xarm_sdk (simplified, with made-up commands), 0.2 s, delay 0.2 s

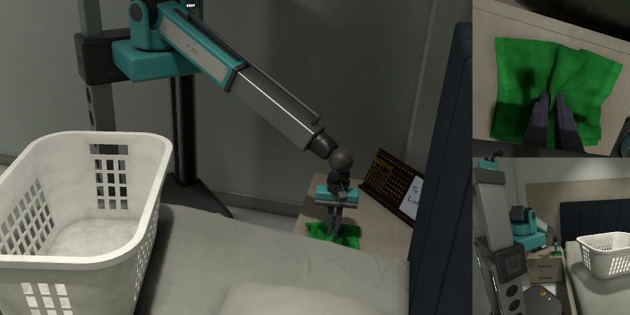R 706 324 480, 1 0 -100, -61 -79 0, 9. Camera 1757 -582 1457, -79 41 -46, 46 89 1
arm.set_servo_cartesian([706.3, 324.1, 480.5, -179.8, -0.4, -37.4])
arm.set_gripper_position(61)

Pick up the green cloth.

arm.set_servo_cartesian([666.9, 347.0, 477.4, -180.3, -0.2, -37.4])
arm.set_gripper_position(28)
